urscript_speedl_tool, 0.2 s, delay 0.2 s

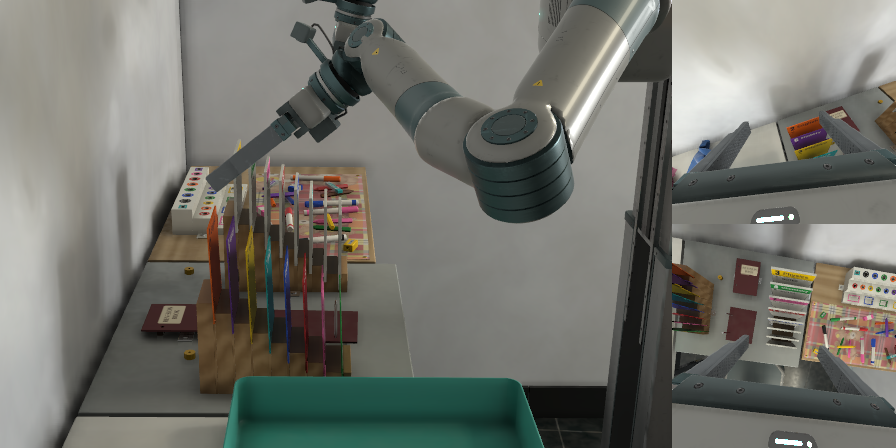R -9 426 1755, -23 97 0, -1 0 100, 128. L -140 403 1324, -76 64 8, 17 8 98, 128. Base. Camera 760, 0 34 94, 100 -1 0

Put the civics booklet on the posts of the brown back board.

speedl(in_tool([0.000, 0.000, 0.000, 0.00, 0.00, 0.00]), a=5) # right
rq_move(0) # right
speedl(in_tool([-0.067, 0.083, -0.020, -0.05, -0.43, -0.22]), a=5) # left
rq_move(0) # left
set_base([0.000, 0.000, 0.00])
